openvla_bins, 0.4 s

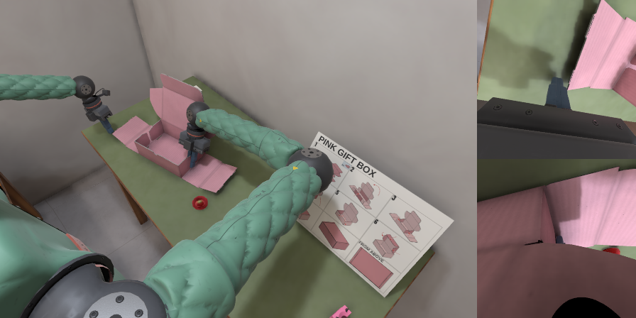R -183 18 1223, -20 86 47, 84 40 -36, 3. L -548 -123 1349, 25 74 63, 80 21 -56, 0. Base. Camera 959, -2 -65 -76

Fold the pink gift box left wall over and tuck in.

128 128 128 128 128 128 0 142 135 124 126 131 127 0 128 128 128
